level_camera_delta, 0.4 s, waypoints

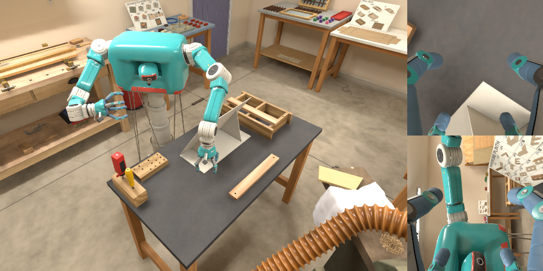R -379 687 1027, 96 -1 29, -20 70 69, 92, tips 0 -53 123, 53 0 123, 0 53 123, -53 0 123. L 21 894 835, 0 100 -1, -79 0 -61, 92, tips 0 52 123, 52 0 123, 0 -53 123, -52 0 123. Base. Camera 1033, 0 65 76, 100 -1 0

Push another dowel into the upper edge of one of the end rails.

R500500500500500500499t500500500i500500500m500500500r499500500 L435512519503518499474t500488500i485500500m500514500r515500500 B501500501
